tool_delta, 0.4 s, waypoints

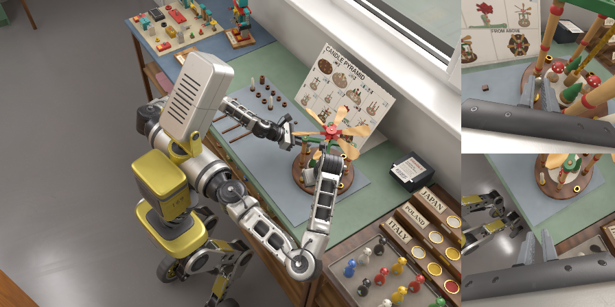R 229 1218 837, -7 94 34, 98 0 20, 13. L 258 1411 1173, 90 43 -1, -1 0 -100, 13. Base. Camera 1508, -3 78 62, 100 4 0

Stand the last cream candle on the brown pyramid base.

R501500501500500500521 L500500499500500500510 B500500500
